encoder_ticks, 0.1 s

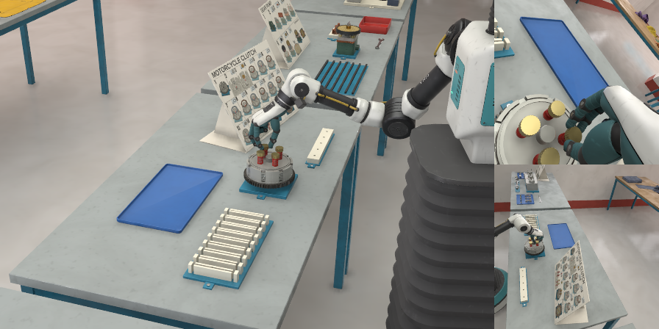R joints 19 23 92 31 -76 -12, 532 -346 126, -1 0 -100, 97 23 -1, 15, tips 14 31 124, 24 59 125, 5 63 125, -10 40 61, -21 39 55. Torso joints 449. Base. Camera 482 1543 1054, 5 -88 -47, -100 -6 1
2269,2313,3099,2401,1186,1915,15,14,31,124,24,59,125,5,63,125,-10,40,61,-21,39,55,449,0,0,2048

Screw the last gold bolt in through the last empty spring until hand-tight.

2255,2211,3112,2086,1182,2240,0,19,65,110,21,43,118,5,44,116,-10,40,58,-21,39,53,449,0,0,2048
